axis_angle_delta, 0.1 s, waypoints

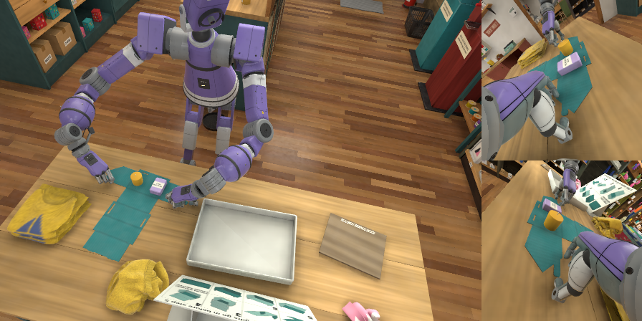R 510 -296 1, 3 6 -100, 48 87 7, 28, tips 15 16 110, 16 76 107, 6 43 74, -10 40 66. L 560 33 -2, 1 -7 -100, -13 99 -7, 30, tips 16 -16 107, 16 -78 107, 6 -43 75, -10 -41 66. Base. Camera 1157 269 1042, -64 -3 -77, -15 99 8

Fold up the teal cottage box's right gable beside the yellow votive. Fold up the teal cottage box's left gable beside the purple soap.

right position: 0.1 0.0 -0.4; rotation: 0.96 0.27 -0.09 0.2; gripper: 2.9; thumb: 0.0 -0.1 -0.3; index: -0.1 0.2 0.1; middle: 0.0 0.1 0.0; ring: 0.0 0.0 0.0
left position: 0.0 0.0 -0.2; rotation: 0.26 0.96 0.12 0.1; gripper: 3.0; thumb: -0.1 0.0 0.0; index: 0.0 0.0 0.0; middle: 0.0 0.0 -0.1; ring: 0.0 0.0 -0.1
base: 0.0 0.0 0.0
